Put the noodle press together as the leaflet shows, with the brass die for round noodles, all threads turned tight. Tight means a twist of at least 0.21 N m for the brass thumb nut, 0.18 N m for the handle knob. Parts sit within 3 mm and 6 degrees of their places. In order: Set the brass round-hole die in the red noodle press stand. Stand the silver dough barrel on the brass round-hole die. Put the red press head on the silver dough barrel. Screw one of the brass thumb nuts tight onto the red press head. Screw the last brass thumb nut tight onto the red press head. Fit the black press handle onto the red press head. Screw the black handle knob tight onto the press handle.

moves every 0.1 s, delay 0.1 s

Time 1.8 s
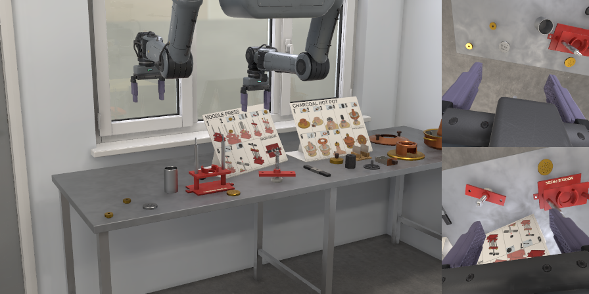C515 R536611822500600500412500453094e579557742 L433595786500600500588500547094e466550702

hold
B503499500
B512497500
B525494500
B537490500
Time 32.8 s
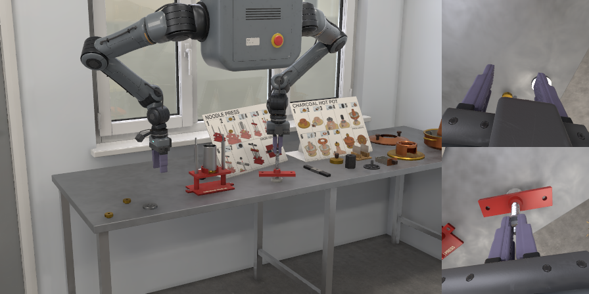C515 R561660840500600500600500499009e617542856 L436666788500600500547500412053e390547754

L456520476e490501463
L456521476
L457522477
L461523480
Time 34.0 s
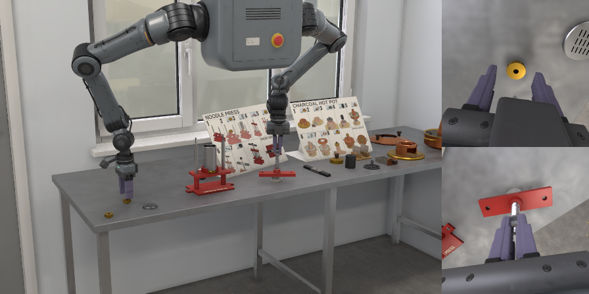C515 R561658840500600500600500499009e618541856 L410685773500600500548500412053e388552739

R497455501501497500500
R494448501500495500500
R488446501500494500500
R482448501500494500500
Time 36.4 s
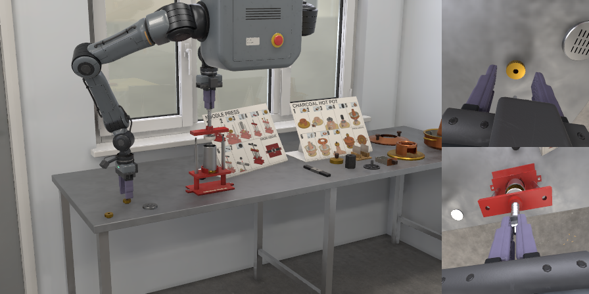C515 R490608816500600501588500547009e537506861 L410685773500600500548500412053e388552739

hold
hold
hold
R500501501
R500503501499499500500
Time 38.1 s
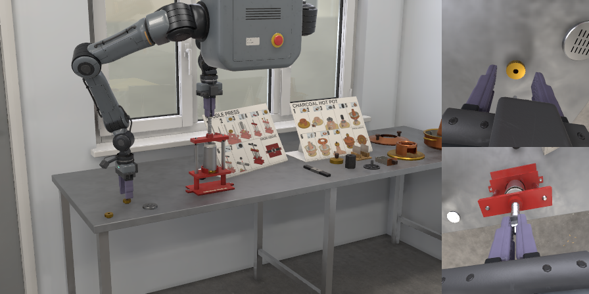C515 R490616817500600500588500547009e537512861 L410685773500600500548500412053e388552739

R500504500
R500505500
R500504500
R500503500
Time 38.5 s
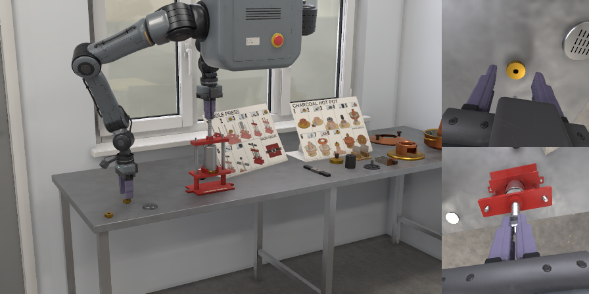C515 R490618817500600500588500547009e536513861 L410685773500600500548500412053e388552739

hold
R500502500
hold
hold
R500499500
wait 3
R500500500500500500520
hold
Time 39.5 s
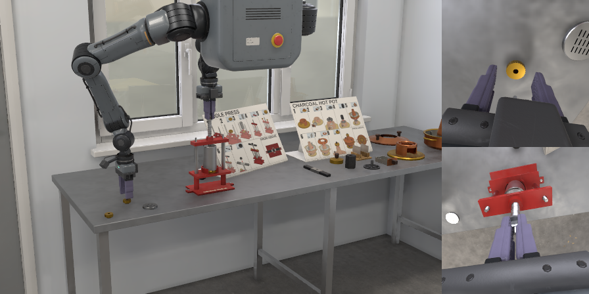C515 R490618817500600500588500547009e536513861 L410685773500600500548500412053e388552739

hold
hold
hold
hold
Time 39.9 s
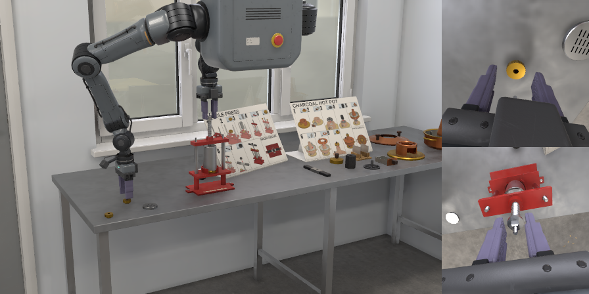C515 R490618817500600500588500547029e536513861 L410685773500600500548500412053e388552739

R500496500 L500502500
R500484500 L501508499
R506475503 L501513499
R523478510 L501512500
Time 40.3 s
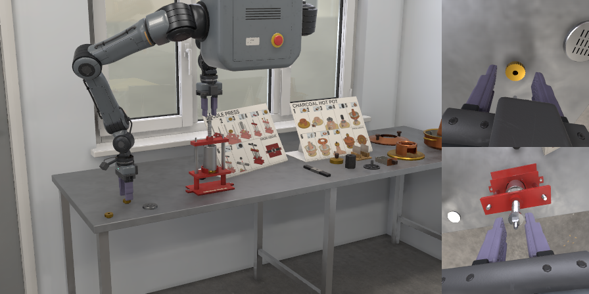C515 R490612817500600500588500547029e538509862 L410688773501600500548500412053e389554740

R537488517 L501509500500499500464
R543503520 L501505500
R545516521500500500518e545506513 L500502500
R545523520e545509511
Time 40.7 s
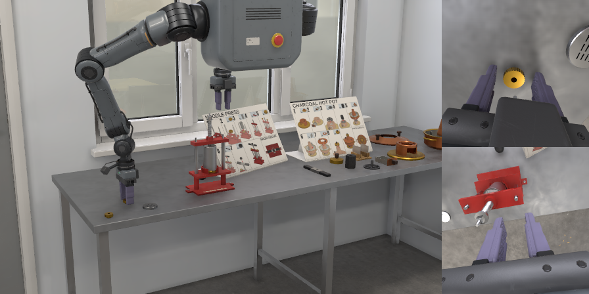C515 R508612826500600500588500547029e557508868 L410691773501600500548499412053e390556741

R543524520
R543525520500499499500
R543525520 L500500500
R543525520e558525498
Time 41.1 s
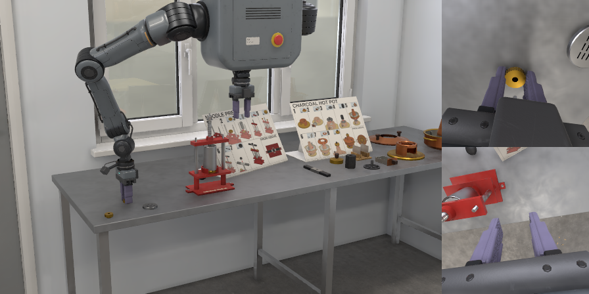C515 R527623834500600500588500548047e578514870 L410691773501600500548499412029e390555741

R543525520e564531492
R543525520e564529486
R543525521e559524480
R543526521501499500500
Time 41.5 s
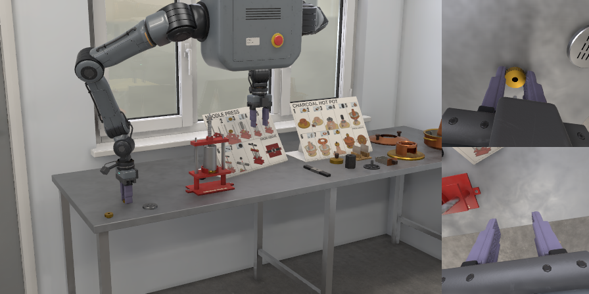C515 R546634843500600500588500548047e605526865 L410691773501600500548500412029e390556741

R543526520e550512476
R543525520e544511474
R543525520e535505477
R542524521e528503479
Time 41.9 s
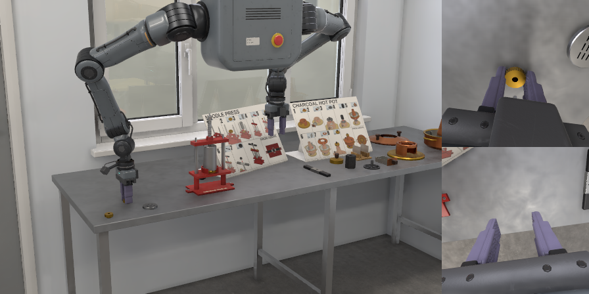C515 R565646852501600500587499549047e624531854 L410691773501600500548500412029e390556741

R542524520500499501500e526505478
R543525520
R543525520
R542525520
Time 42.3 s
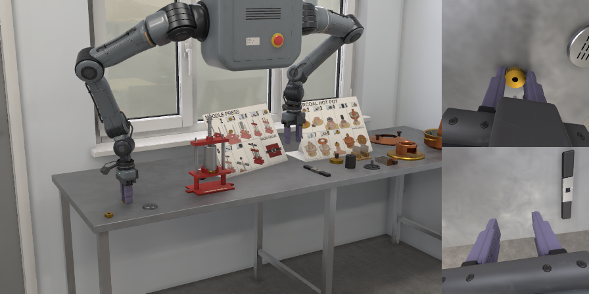C515 R584657861500600500587500549047e633532846 L410691773501600500548500412029e390556741

R541527519
R541528519
R539531519500499500500
R534535517
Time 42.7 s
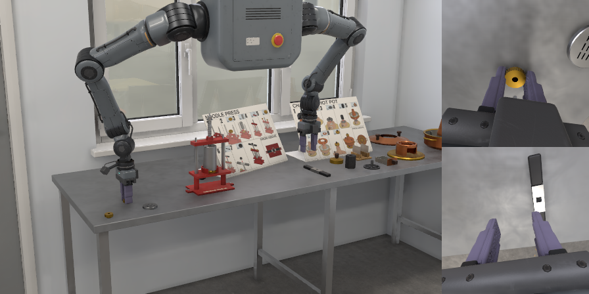C515 R602670870500600499587500550047e633536846 L410691773501600500548500412029e390556741

R526537513
R515534506501500499500
R505527502
R500514500
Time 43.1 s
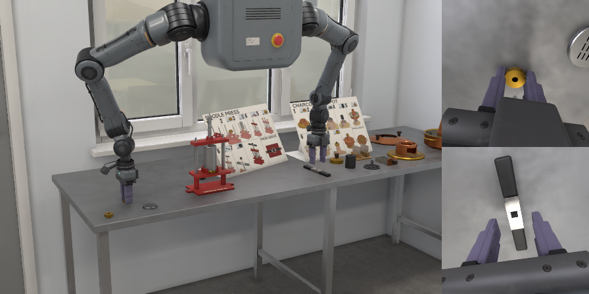C515 R610684873500600500586500550047e626545849 L410691773500600500548500412029e390556741

R499504500
hold
hold
L503486504
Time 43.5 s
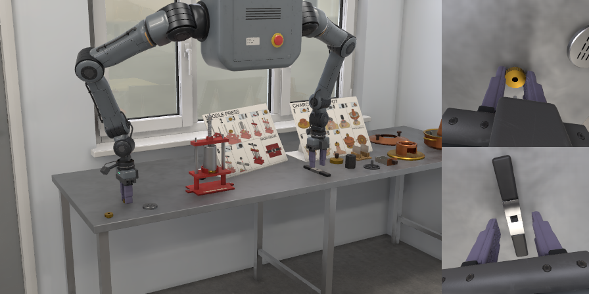C515 R609685873501600500586499550047e625546849 L410691773501600500548499412029e390556741

L507473510500498500500
L514468522500496500500
L521469532500494500500e499490516
L527472539500493500500e503494525
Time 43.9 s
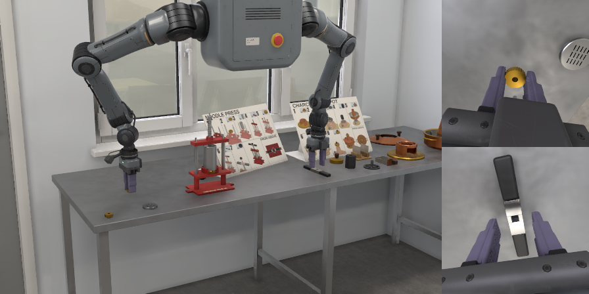C515 R609685873501600500586499550047e625546849 L416678782500600500553500415029e388550743

L527474540500493500500e505496528
L527475539500493500500
L527475539500492500500
L528476540500491500500
